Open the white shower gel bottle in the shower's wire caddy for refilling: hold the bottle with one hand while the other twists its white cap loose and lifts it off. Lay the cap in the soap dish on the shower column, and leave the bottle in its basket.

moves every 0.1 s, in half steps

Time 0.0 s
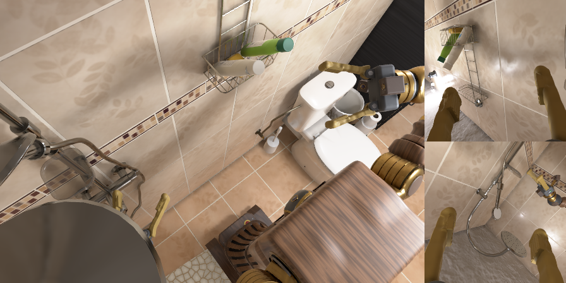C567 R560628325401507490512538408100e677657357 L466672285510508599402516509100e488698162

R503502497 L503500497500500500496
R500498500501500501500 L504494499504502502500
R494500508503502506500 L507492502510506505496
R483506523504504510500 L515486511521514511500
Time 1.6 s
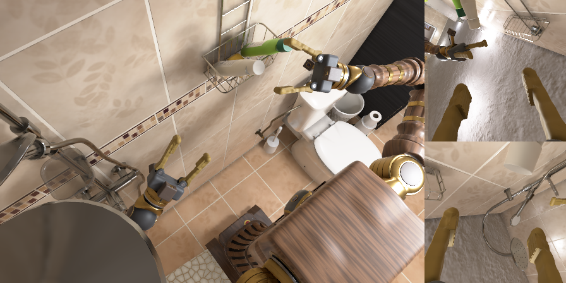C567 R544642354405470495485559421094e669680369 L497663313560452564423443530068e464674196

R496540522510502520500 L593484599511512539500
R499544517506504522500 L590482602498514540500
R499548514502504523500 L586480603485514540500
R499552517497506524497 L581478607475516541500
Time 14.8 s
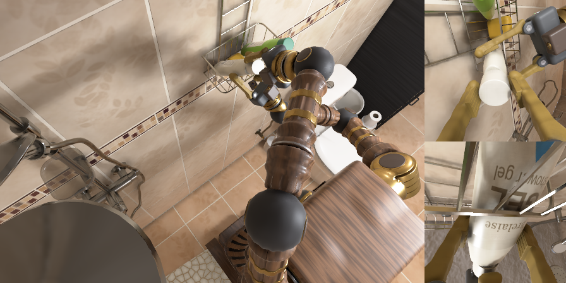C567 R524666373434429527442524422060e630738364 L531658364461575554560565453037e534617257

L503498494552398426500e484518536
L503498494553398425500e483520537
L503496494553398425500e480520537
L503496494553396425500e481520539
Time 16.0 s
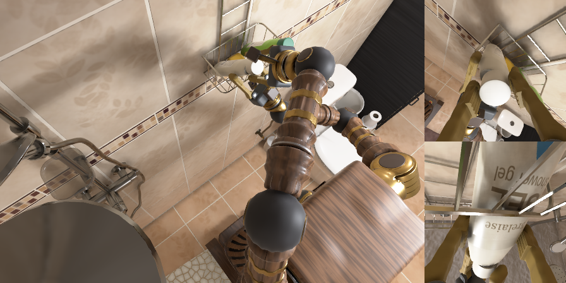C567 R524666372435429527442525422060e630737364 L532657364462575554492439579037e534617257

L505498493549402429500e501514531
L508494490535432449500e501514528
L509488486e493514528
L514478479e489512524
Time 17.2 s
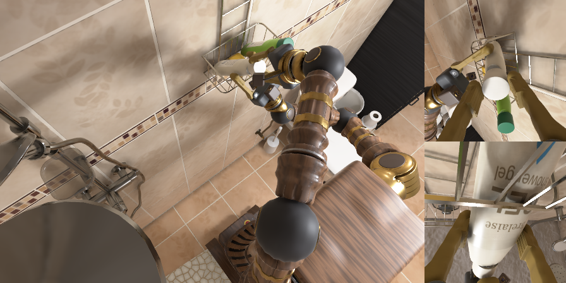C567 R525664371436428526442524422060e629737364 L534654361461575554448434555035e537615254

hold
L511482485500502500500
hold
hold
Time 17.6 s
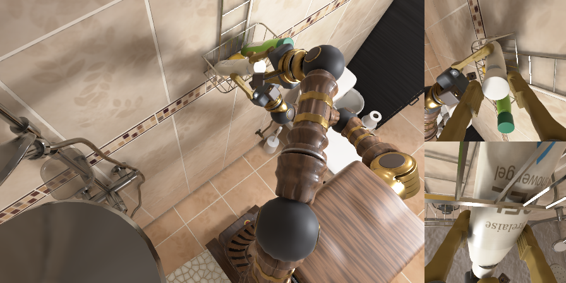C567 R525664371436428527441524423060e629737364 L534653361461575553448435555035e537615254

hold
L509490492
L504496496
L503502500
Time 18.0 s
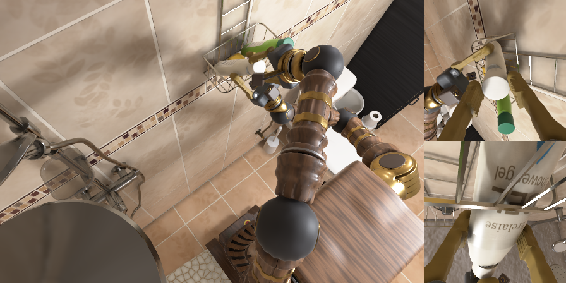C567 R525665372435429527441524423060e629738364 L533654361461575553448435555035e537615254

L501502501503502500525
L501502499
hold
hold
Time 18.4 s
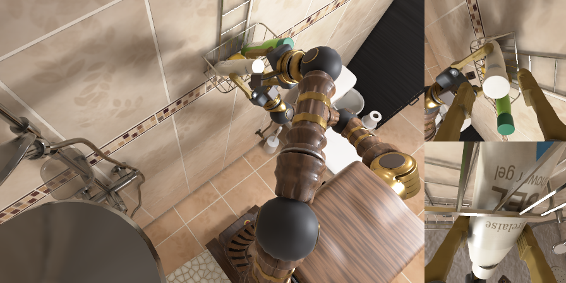C567 R524666373435429528441523422060e629738364 L533655362462575554448434555060e537615254

hold
L504498496499506496500
L504498496498516491500
L506500497495530483500
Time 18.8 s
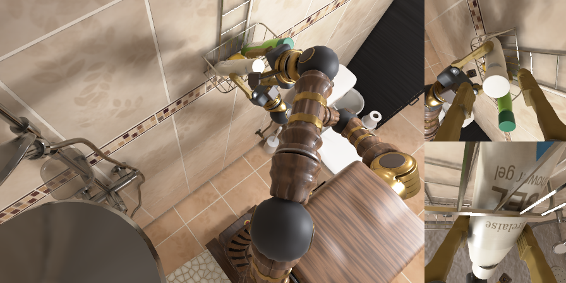C567 R525666373435429528441523422060e629738364 L534655362467576556450436558060e535615254

L506502497493542477500
L509504498491550473500e379542545
L509504498492556470500
L510504499493558469500
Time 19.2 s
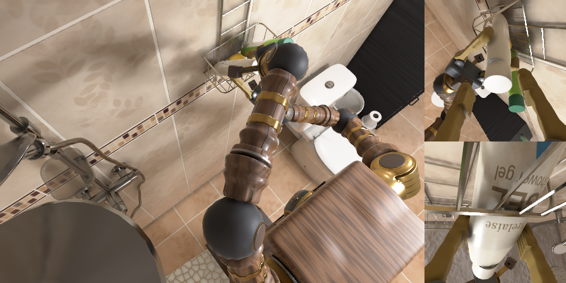C567 R524666373435429528441523422060e629738364 L535655362499582557461447576060e518618255

L510504499496558469500
L511506498497558467500
L511506498499556466500
L511506498499556466500
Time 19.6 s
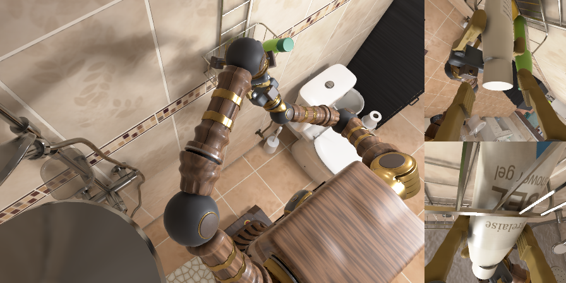C567 R524666373435429528441523422060e629738364 L536657363535580549481455587060e501628260

L511508498500556465500
L516510497502556463500
L516510497505554463500e477604594
L517510495506552462500
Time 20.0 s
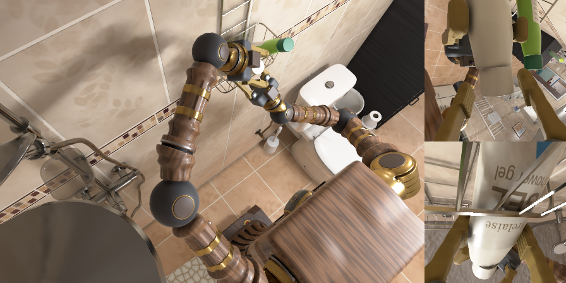C567 R524666373435429528441523422060e629738364 L538658363566568532502456590060e492641269

L519512494505552461496
L523514490505550463500
L528514486505548466494
L528512483503538473500
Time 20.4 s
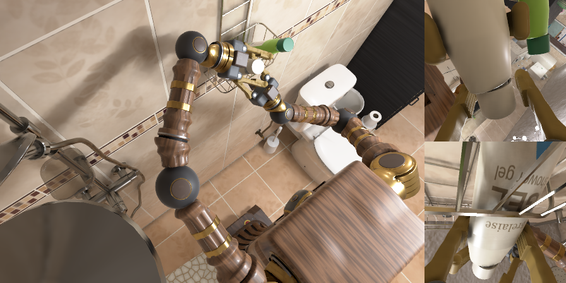C567 R524666373435429528441523422060e629738364 L540660363586550511517451585054e492655280

L527512479502528482460
L525512477500518492460
L524510476499512499460
L524510476499508501474
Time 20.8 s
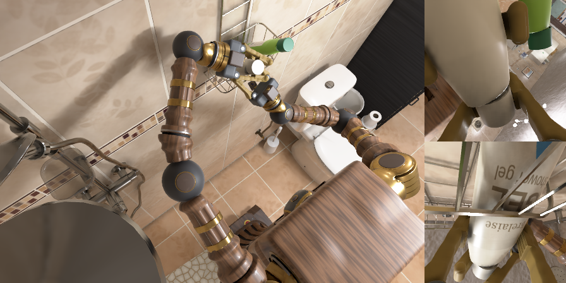C567 R524666373435429528441523423060e629738364 L541660363590543505520449584025e494659285

L521508476
L517508474
L511504474
L506502473498508504500
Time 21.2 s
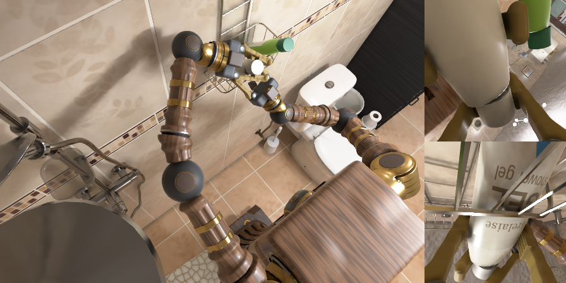C567 R524666373435430528441524423060e629738364 L540660363590543505520449584024e494659285

L506502473
L507504472
hold
hold
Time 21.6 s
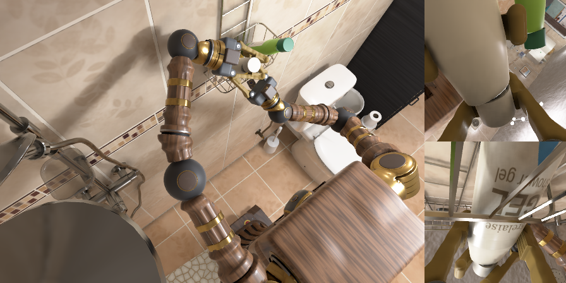C567 R523665373434430528440525424060e628737364 L538658364591542506518449584024e495659285

hold
hold
L515508475507498499500
L506502483513484491500
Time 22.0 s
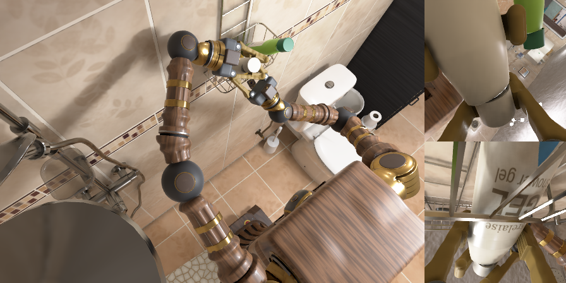C567 R523666373434430527441526423060e628737365 L539659364591541508516448584024e494659284

L498496491518472481500
L489488497520464474500e435546464
L483484502520460471500
L481486503520458471500
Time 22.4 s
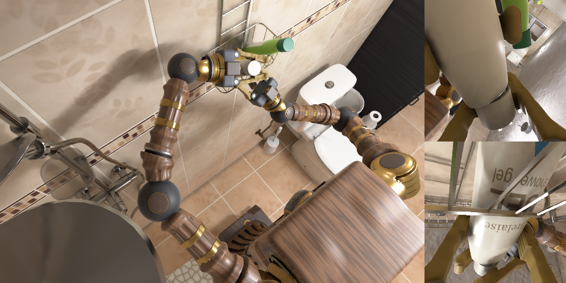C567 R523666371433430525443528423061e630736365 L539658364592530525497440580023e481663275

L484490501517466477500
hold
hold
hold
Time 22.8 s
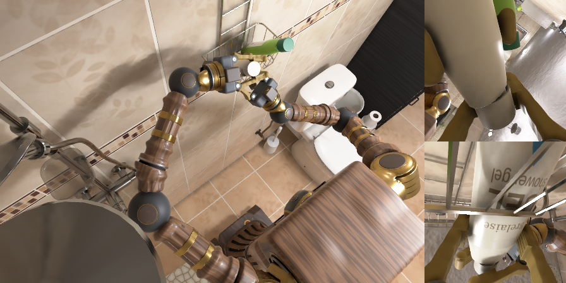C567 R523666371433430525442528423061e630737365 L539657365591519538482436575023e475666269

hold
L485494495509482489500
L480492496515470478500
L478492496520460474500
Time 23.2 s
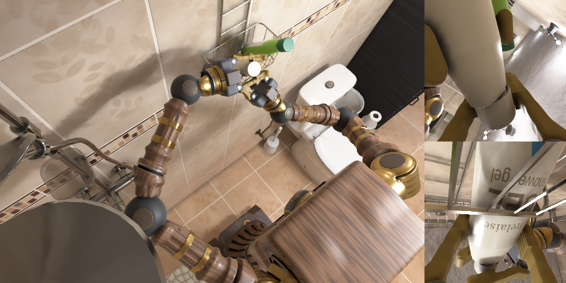C567 R523666371433430525442528423061e630737365 L539657366588511547471434570023e473668267

L478492493520460474500
L482494492512472481500
L485496489505484490500
hold
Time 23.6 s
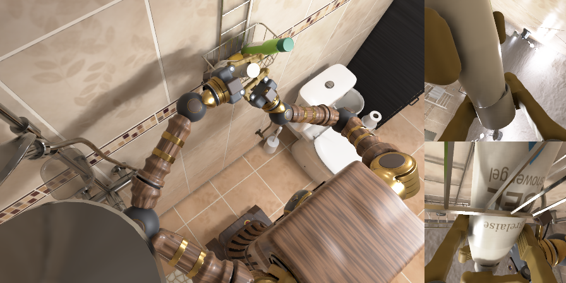C567 R523667371433430526441528424062e629737364 L538656366581498558455433560023e469674262

hold
L486500488499496501500
L486500488500494500500
L490498492503486494500
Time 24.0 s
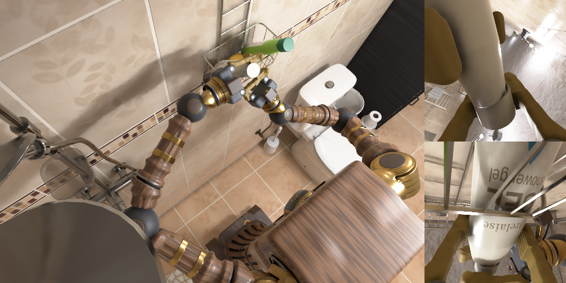C567 R523667371433430527441527424062e629737364 L538656366580497559454433559023e468674262

L496496498508478488500
L500494503509474483500
L504494504509476486537
L503494503506486489500
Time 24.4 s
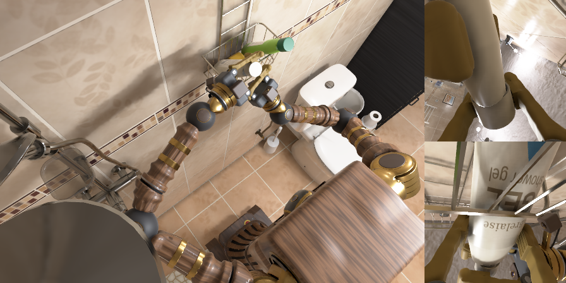C567 R524666372435430528441524423062e630738364 L538655368571487570441435548029e467677261

L501496499503494494500
hold
hold
hold
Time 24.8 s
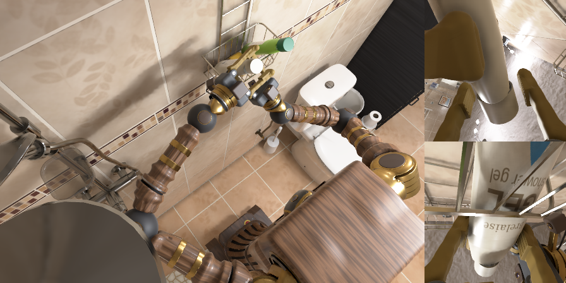C567 R524666373435429528441523422061e629738364 L538655368570485570439436547060e467678261

L506496495
L506492489
L505486482501500501500
L504478469504498510500
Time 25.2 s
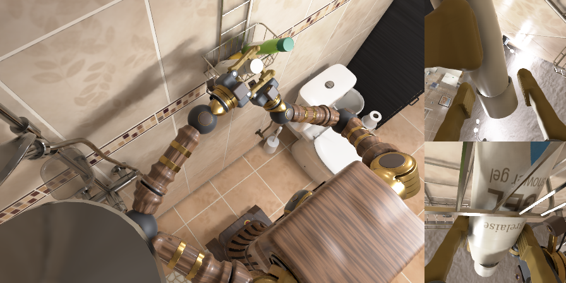C567 R524666373435429528441523422061e629738364 L538654367570486570440435546060e467678260

L506474459507498523500
L508474452513498547500
L508478452521498568500
L509484457527502586500e519424480
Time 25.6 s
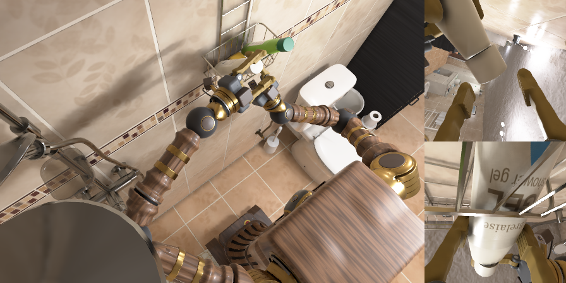C567 R524666373435429528441523422061e629738364 L539650359571500570462416538060e467665252

L507488464532506595500
L504492469535512598500
L504494472535516598500
L504496478535522598500
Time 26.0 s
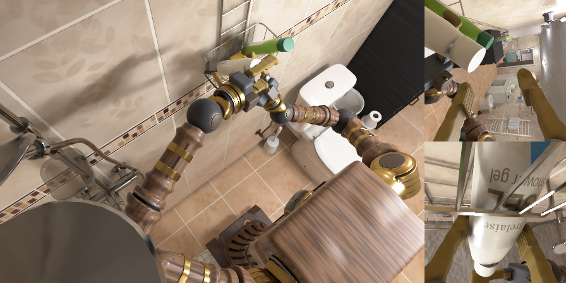C567 R524666373435429528441523422061e629738364 L539649354568528568522404518060e471651247

L504496480538526598500
L504498486538532598500e526488547
L502498487536538597500
L500500492535542595500
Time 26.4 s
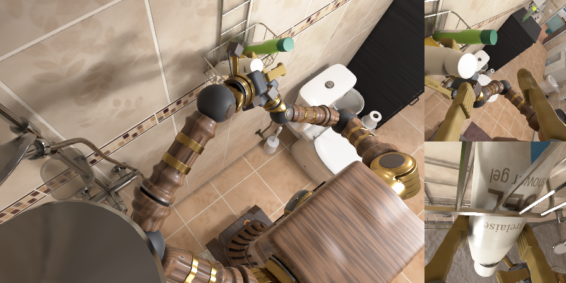C567 R524666373435429528441523422061e629738364 L539649352557551564574434487060e477644249

L502500493534546594500
L502500496531548594500
L500500497529552592500
L500502500527554592500e537494556
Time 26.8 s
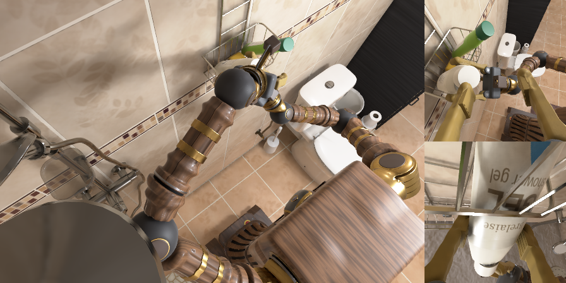C567 R524666373435429528441523422061e629738364 L538649352541568561588489453060e483639253

L497504503524558592500
L498504504521560592500
L498502507518562592500
L498504507514564590500
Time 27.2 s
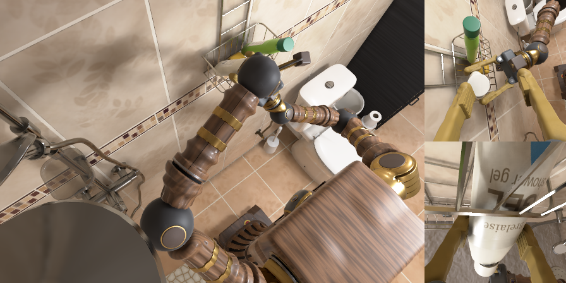C567 R524666373435429528441523422061e629738364 L537650354521578558555540427060e490635258

L498504507511564590500e541500552
L497504508505566589500
L498504510503566589500
L498502510497566589500
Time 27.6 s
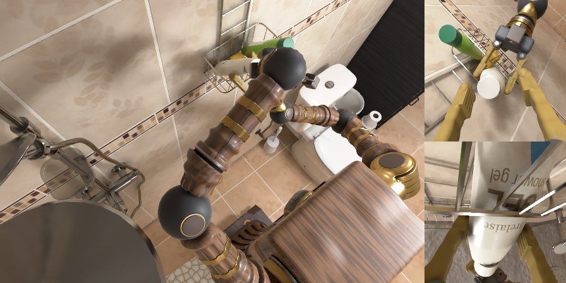C567 R524666373435429528441523422061e629738364 L536651356499582557493557418060e498632263

L498502510493568590500e542504546
L498502510489568589500e542508546
L498502510484566587500e540508544
L498502507480564585500e539508540
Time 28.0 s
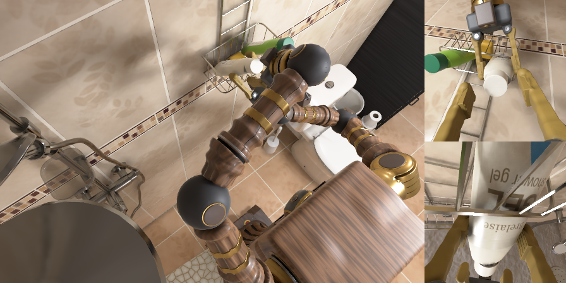C567 R524666373435429528441523422061e629738364 L535652359477580555435530430060e506630267

L500500506478558580500
L500500503481546563500
L501498501485532543500
L501500499492518524500
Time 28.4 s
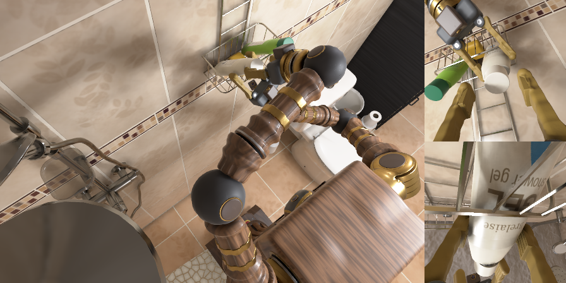C567 R524666373435429528441523422061e629738364 L535652360463575555414494450060e512628269

hold
hold
hold
hold
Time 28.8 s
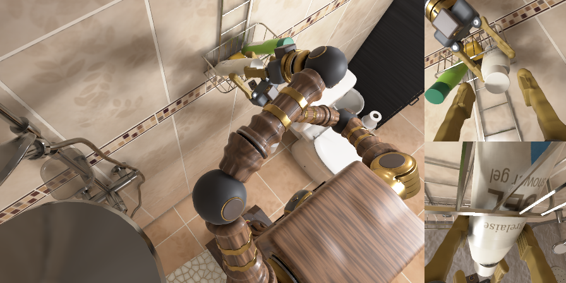C567 R524666373435429528441523422061e629738364 L535652360462575555413491452060e513628269

L504498496500500500500
L501500499499502499500
L496506504499502496500
L490514509497502494495
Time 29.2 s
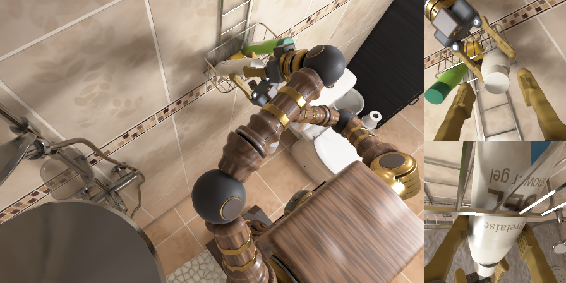C567 R524666373435429528441523422061e629738364 L534653361464575555412492452060e512628269

L485520513497502494500
L487522515499502496496
L489520512
L495514507501502499460e487532533
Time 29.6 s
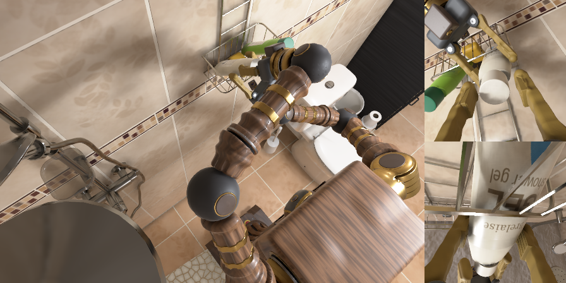C567 R524666373435429528441523422061e629738364 L531657364466577554412494453049e510630270

L500506500500500500460
L503500497500500500460
L502500496500500500490
L502500496505490493490
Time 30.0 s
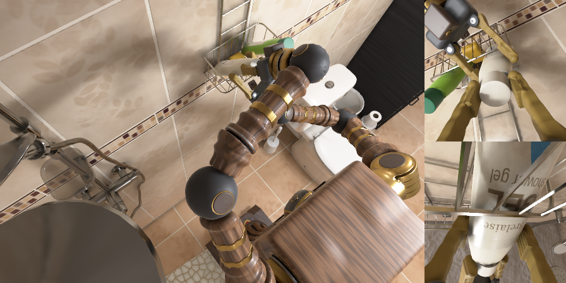C567 R524666373435429528441523422061e629738364 L531657364466577555412494453036e509631271

L502500496512472481490
L502500496522448464500
L503498497532424446500e500516521
L502498496540408434500
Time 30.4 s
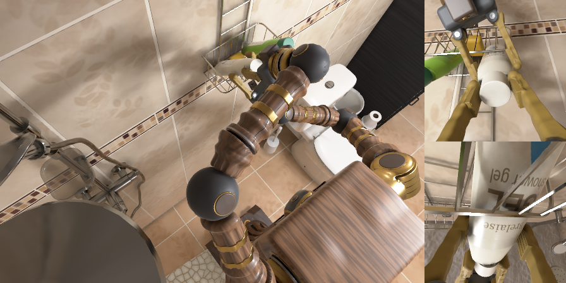C567 R524666373435429528441523422061e629738364 L531657364466577554435522428036e510630271

L502498496545398427500e500518521
L503498494546396429500
L503498494546396429500
L504498496545398427500e501514518
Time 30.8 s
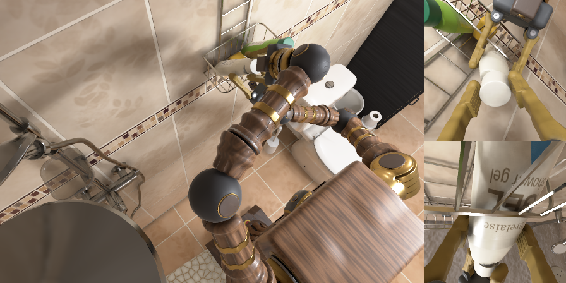C567 R524666373435429528441524423061e629738364 L531657364466577554506559420036e511629270

L502498496546398426500
L502498496546396426500e498516521
L502498496546396429500
L503498494546396429500
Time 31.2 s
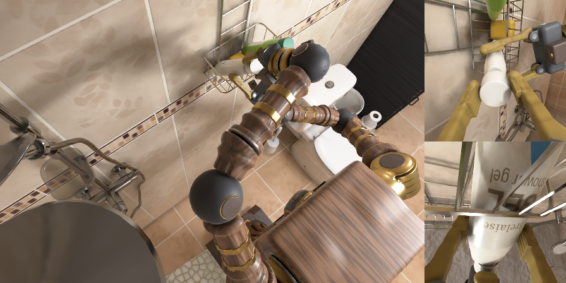C567 R524666373435429528441524423061e629738364 L531657364466577554574557465036e512628269

L503498494546396429500e502514520
L503498494547396427500
L502498496547398427500
L502498496546398429500e503512519
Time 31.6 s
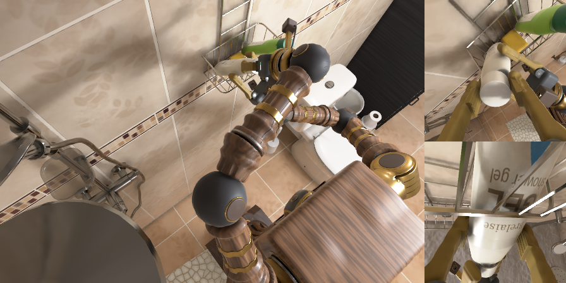C567 R524666373435429528441523423061e629738364 L531657364466577555593517533036e513627268

L503498494545398427500
L503498494545396427500
L503498494546396426500e505512520
L503498494546396426500
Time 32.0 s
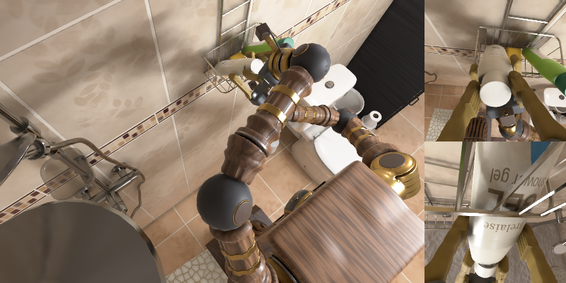C567 R524666373435429528441523422061e629738364 L531656364466577554550466580036e515625266

L503498494545396427500
L503498494545398427500e506510522
L504498496546398429500
L505496493538416441500
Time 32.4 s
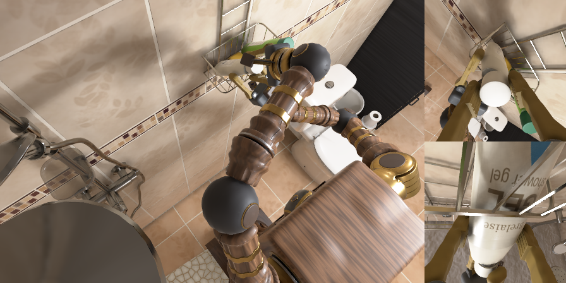C567 R524666373435429528441523422061e629738364 L531656364466577554475437574036e517623264

L506490489523450466500
L509482483
L514476479502496496500e493516522
L517472477
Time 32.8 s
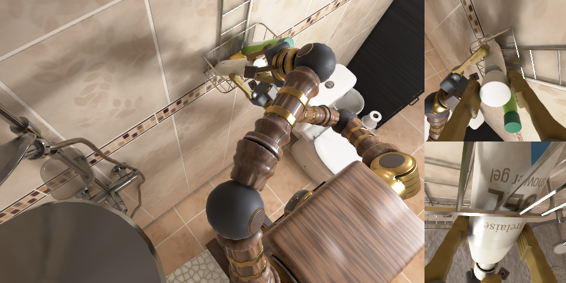C567 R524666373435429528441523422061e629738364 L533653362466577554458436565036e519621262

L514472477
L511480482
L508488488
hold
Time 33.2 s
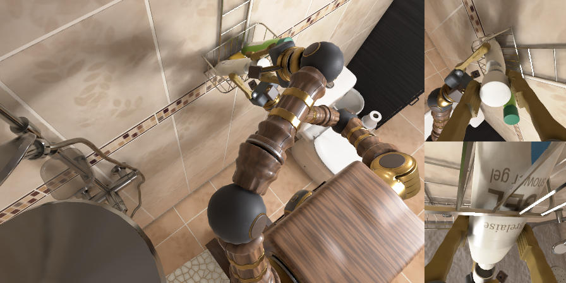C567 R524666373435429528441523422061e629738364 L534650359466577554458436565036e519620260

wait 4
L504500496
hold
hold
hold
R503494494501500501510 L492500488497504503500
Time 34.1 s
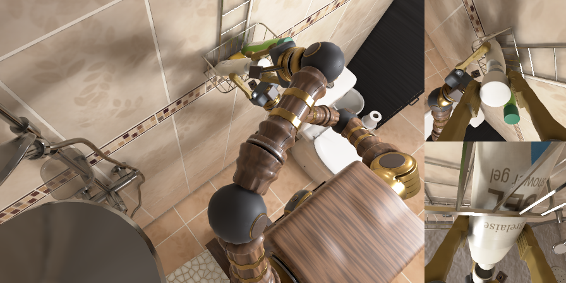C567 R524666373435429528441523422062e629738364 L534650359466577554459436565036e519620260

R503494494501500501512 L478500479494508505500
L456500464490512509500
R502496493500500500511 L436502450485516513500e439520496
R508500490 L417504435479522519500e424522485
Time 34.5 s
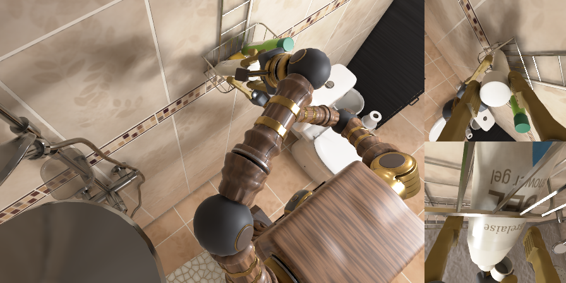C567 R524666373435429528441523422084e629738364 L525651353465578552469438572036e514620256

R513504488500500500507e498494504 L403504426476524521500e418524475
R523514484e514488509 L396504421478524523500e421526466
R535520479e528484513 L394504418478522523500e425528462
R546532477e542480513 L394502418480520523500e430530461
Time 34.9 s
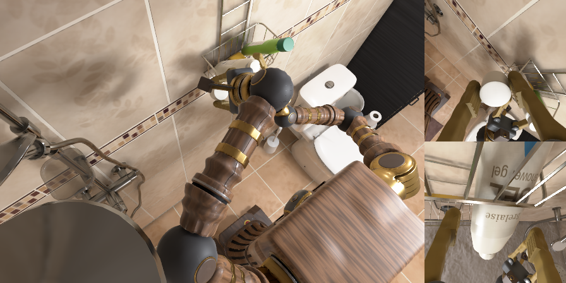C567 R529670371435429528441523422090e634736365 L506652340461580547489446583036e500622245

R553542479e548486505 L395502420480518523500e434532463
R555552486 L395502420482516525500e438534462
R554558494500500500503 L393502421482514525500e442536463
R549560504500500500503 L393502421482514522500e448536463
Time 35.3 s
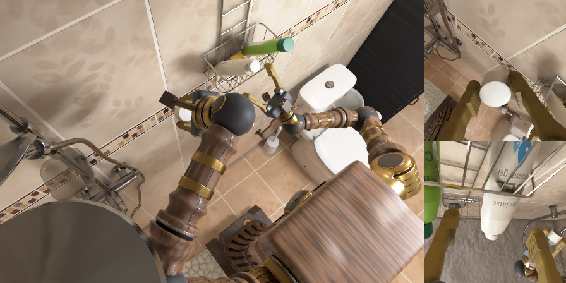C567 R538679369435429528442523422093e647735364 L486653326454578542506455589036e489627231

R545556508 L395502420481514520500e452538465
R534544507 L395504420481512520500e455540468
R522530504 L392502420479512519500e459540472
R511516501 L392504420476512519500e463538477
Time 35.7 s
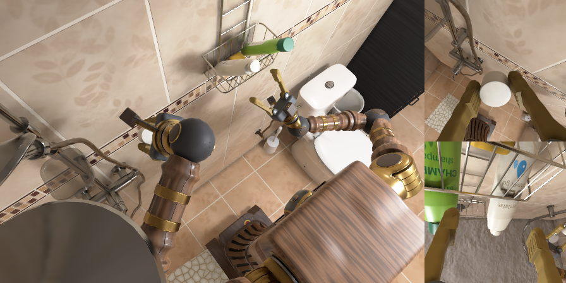C567 R543687371435429528442523422093e656735362 L469653314449577538517466593036e482633219

L394504418475512517500e467536481
R503500497 L395504420474512516500e471536486
L398504420472512514500e475532493
L406504426471512513500e479526503
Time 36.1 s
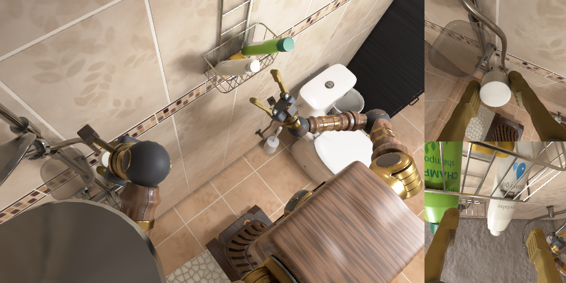C567 R544688371435429528442523422093e656735361 L449654300444578530527483595036e477641209

L420502435474512510500
L440500452478510506500
L461500465484506503500
L481500479
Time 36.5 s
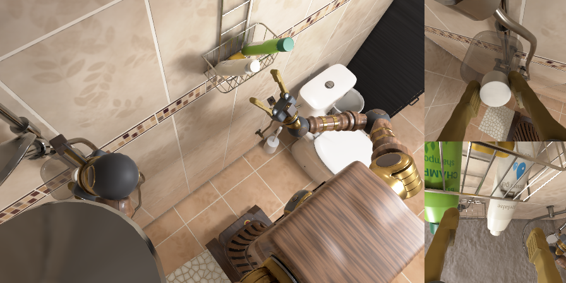C567 R543688371435429528441523422093e656735361 L435655290443579522534499594036e475644206

hold
L502498496
hold
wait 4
R503500497
